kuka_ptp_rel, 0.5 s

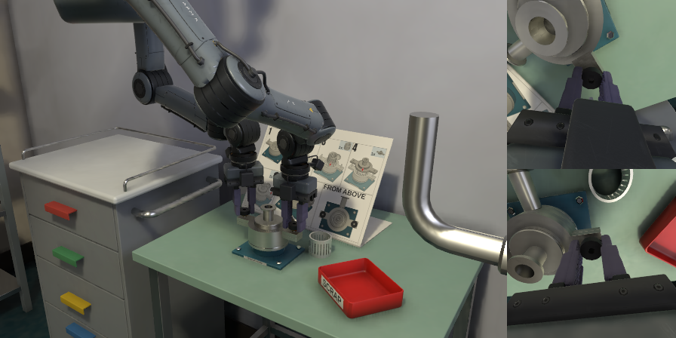R joints 35 19 -69 73 -66 -47 -109, 388 -91 102, 0 0 -100, 79 -61 0, 29. L joints -6 7 -45 91 -5 -83 -31, 272 9 104, 0 0 -100, -99 -15 0, 27. Torso joints 688. Base. Camera 218 -1106 593, 7 94 -32, 100 -8 -1

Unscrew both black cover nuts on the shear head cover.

R: PTP_REL {A1 3.92, A2 0.58, A3 -6.61, A4 0.49, A5 1.03, A6 4.22, A7 -23.26}
R: GRIP(43.6)
L: PTP_REL {A1 -1.05, A2 -1.12, A3 -1.31, A4 0.04, A5 13.45, A6 -0.10, A7 15.56}
L: GRIP(42.1)
